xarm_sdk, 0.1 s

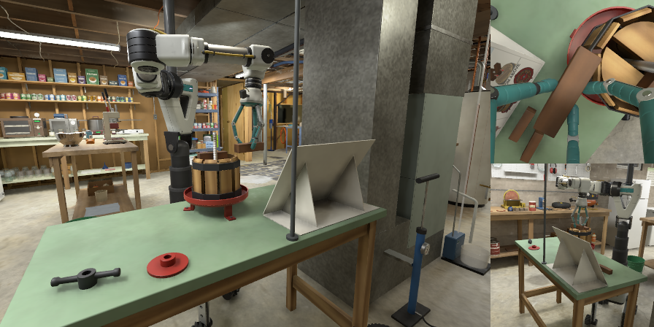R 507 -226 252, -6 -10 -99, -87 48 0, 30, tips 0 -27 199, 16 11 198, -16 10 198. Base. Camera 865 -1029 342, -41 89 -18, 91 42 -1
arm.set_servo_cartesian([507.1, -226.2, 251.8, 179.9, -6.8, -118.9])
arm.set_gripper_position(148)
arm.move_thumb(0.0, -27.0, 199.3)
arm.move_index(16.1, 10.5, 197.9)
arm.move_middle(-15.6, 10.3, 197.8)
base.move(0.0, 0.0, 0.0)

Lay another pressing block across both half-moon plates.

arm.set_servo_cartesian([452.8, -270.4, 263.6, 179.9, -7.4, -122.0])
arm.set_gripper_position(73)
arm.move_thumb(0.0, -9.3, 194.2)
arm.move_index(13.7, -0.5, 195.9)
arm.move_middle(-13.5, -1.9, 195.1)
base.move(-0.1, 0.0, 0.0)
